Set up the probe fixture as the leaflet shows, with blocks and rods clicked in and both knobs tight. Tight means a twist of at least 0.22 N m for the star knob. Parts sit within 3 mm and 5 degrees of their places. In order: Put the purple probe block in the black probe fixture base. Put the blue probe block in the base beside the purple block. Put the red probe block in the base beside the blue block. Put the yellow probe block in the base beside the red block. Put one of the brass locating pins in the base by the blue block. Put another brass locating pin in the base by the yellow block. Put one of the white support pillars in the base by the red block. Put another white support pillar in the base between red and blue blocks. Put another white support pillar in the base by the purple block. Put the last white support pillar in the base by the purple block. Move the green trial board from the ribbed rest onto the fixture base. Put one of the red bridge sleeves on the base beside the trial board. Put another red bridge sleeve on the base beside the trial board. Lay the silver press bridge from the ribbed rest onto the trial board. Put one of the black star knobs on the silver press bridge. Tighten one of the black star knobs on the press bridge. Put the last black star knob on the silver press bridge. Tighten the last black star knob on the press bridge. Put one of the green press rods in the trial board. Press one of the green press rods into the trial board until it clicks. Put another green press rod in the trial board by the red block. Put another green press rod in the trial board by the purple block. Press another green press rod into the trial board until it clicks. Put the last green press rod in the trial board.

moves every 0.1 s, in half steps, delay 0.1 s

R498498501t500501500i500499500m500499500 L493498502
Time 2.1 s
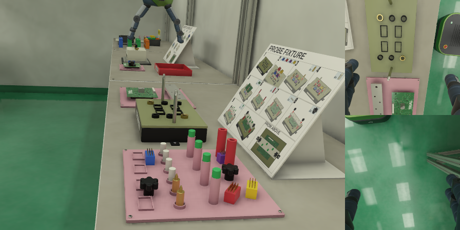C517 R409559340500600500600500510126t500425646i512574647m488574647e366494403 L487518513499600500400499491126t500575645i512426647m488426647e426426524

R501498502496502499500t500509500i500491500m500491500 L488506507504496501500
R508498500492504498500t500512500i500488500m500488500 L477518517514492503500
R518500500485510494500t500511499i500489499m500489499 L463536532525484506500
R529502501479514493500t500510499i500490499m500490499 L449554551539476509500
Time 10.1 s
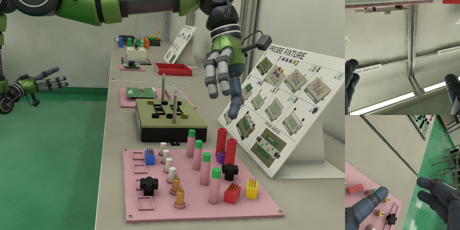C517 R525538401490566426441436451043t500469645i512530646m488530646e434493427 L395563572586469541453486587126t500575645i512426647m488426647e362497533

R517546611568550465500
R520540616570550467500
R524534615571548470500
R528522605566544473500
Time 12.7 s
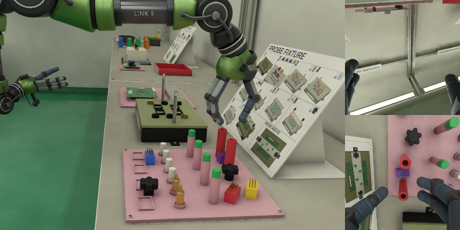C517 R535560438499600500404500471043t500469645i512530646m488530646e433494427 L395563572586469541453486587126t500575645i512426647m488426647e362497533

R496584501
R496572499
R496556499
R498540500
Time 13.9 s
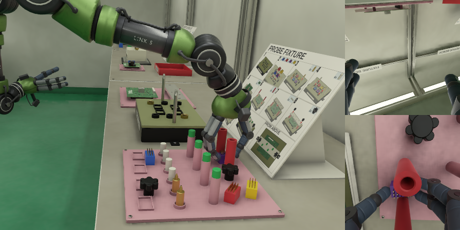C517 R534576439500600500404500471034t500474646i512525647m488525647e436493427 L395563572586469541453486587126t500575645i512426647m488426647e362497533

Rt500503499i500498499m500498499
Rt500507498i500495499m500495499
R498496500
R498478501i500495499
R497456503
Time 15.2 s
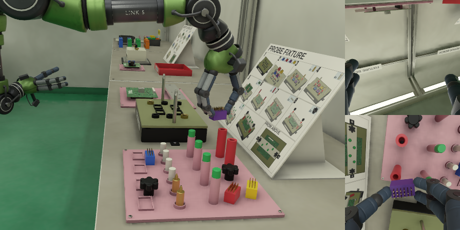C517 R527551450500600500412500452032t500475645i512525647m488524647e425496428 L395563572586469541453486587126t500575645i512426647m488426647e362497533

R454466565500452502500
R456470562500452500500
R457470560500452500500
R460470556502452500500
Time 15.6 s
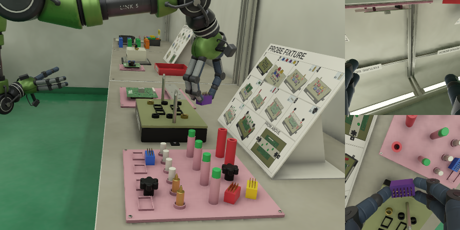C517 R519545461501600499429500430032t500475645i512525647m488524647e422497429 L395563572586469541453486587126t500575645i512426647m488426647e362497533

R460470556502452500500
R460472554502452500500
R460474556500452500500
R460476556500452502500
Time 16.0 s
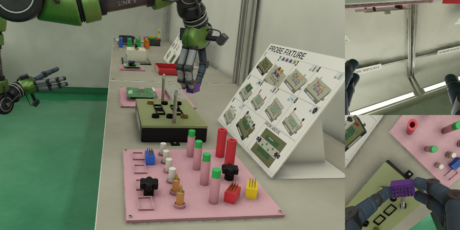C517 R512541470501600500452500412032t500475645i512525647m488524647e422497431 L395563572586469541453486587126t500575645i512426647m488426647e362497533

R460480556500452502500
R459486558502452500500
R457502560502452500500
R455518561500452500500
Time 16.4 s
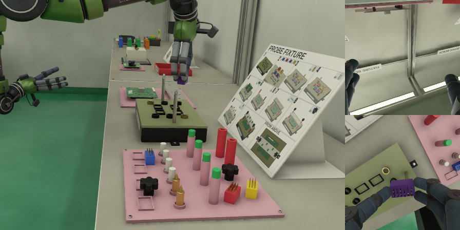C517 R506539480501600500478500402032t500475645i512525647m488524647e422497433 L395563572586469541453486587126t500575645i512426647m488426647e362497533

R454546563500454500500
R454570565500458500500
R456590563502462500500
R460594556502468500500
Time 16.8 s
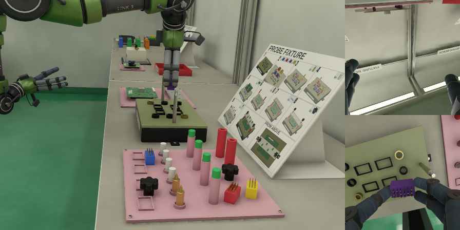C517 R498549491501600499504499400032t500475645i512525647m488524647e422496435 L395563572586469541453487587126t500575645i512426647m488426647e362497533

R467580543502478500500
R474560531500486500500
R484534517500492500500
hold
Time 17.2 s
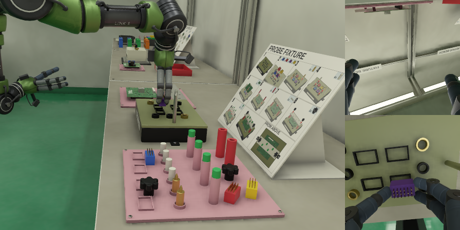C517 R493561498501600499515499401032t500475645i512525647m488524647e422496437 L395563572586469541453487587126t500575645i512426647m488426647e362497533

R496504501
hold
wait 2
R498500500
R498504500500502500500
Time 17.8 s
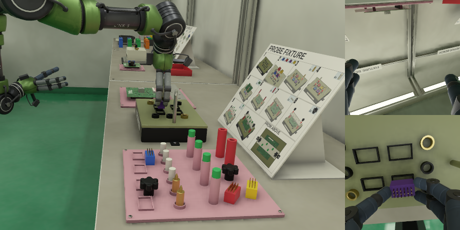C517 R493561498500600500516499401032t500475645i512525647m488524647e422496437 L395563572586469541453487587126t500575645i512426647m488426647e362497533

R499508498
R499510498
R499512498500502498500
R499512498
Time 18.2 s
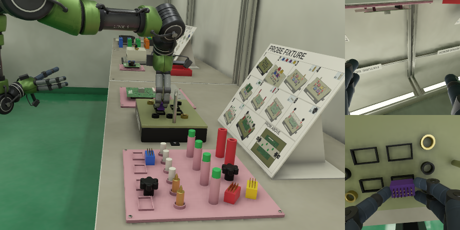C517 R493563498501600500515499401032t500475645i512525647m488524647e422496437 L395563572586469541453487587126t500575645i512426647m488426647e362497533

R499512498
R498512500
R498510500
hold
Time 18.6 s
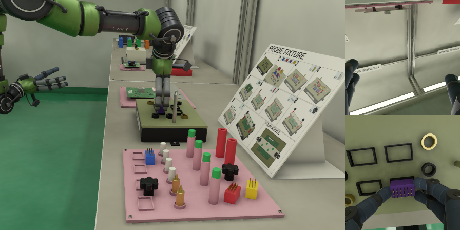C517 R493565498501600500514499401032t500476645i512525647m488524647e422496437 L395563572586469541453487587126t500575645i512426647m488426647e362497533

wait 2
Rt500508498i500493498m500494498
Rt500512496i500489497m500490497
R498504500t500513496
R498508500i500489497m500490498
R498512500t500514495i500488496m500489497
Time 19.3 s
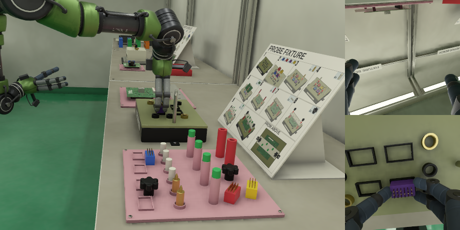C517 R493566498501600500514499401030t500476645i512524646m488524646e422496437 L395563572586469541453487587126t500575645i512426647m488426647e362497533

R499516498t500515495i500486496m500487497
R499520498t500517494i500485495m500486496
R499524498t500517494i500484495m500485496
R499526498
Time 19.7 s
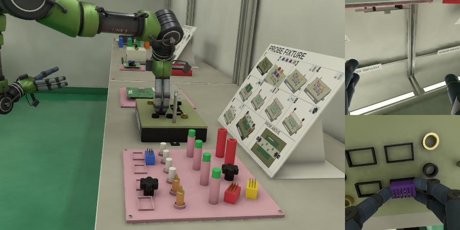C517 R493567498502600500514500401029t500477644i512524646m488524646e422496437 L395563572586469541453487587126t500575645i512426647m488426647e362497533

R499530498t500518494i500485496
R502500499
R500500498
hold
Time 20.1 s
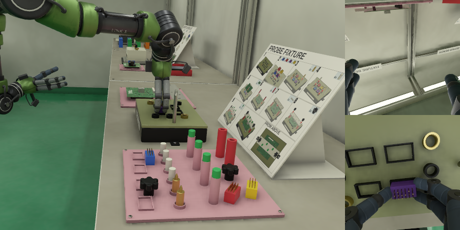C517 R493566498502600500514499401030t500478644i512525646m488524646e422496437 L395563572586469541453487587126t500575645i512426647m488426647e362497533

hold
hold
hold
R499498498
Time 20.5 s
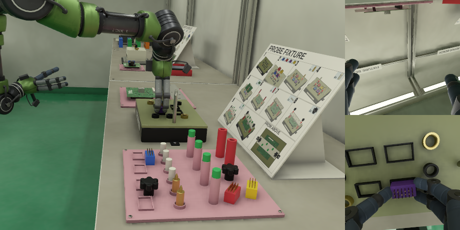C517 R493566498501600500514499401030t500478644i512525646m488524646e422496437 L395563572586469541453487587126t500575645i512426647m488426647e362497533

R500496498
hold
hold
R499496498500500500500
